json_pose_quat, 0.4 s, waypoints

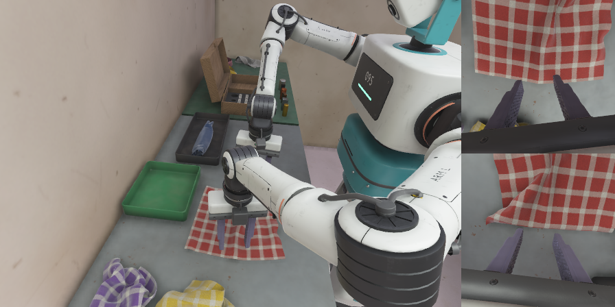R 381 -24 63, 0 0 -100, 99 -13 0, 54. L 421 218 54, 0 0 -100, -97 -23 0, 54. Base. Camera 408 623 624, 7 -81 -58, -99 -12 4
{"right": {"position": [0.381, -0.024, 0.063], "rotation": [0.001, -0.750, -0.661, 0.001], "gripper": 0.054}, "left": {"position": [0.421, 0.218, 0.054], "rotation": [0.000, -0.783, 0.622, -0.001], "gripper": 0.054}, "base": [0.000, 0.000, 0.000]}

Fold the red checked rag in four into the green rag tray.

{"right": {"position": [0.363, 0.011, 0.063], "rotation": [0.000, -0.874, -0.485, 0.002]}, "left": {"position": [0.449, 0.186, 0.059], "rotation": [0.000, -0.911, 0.413, 0.000]}, "base": [0.000, 0.000, 0.001]}
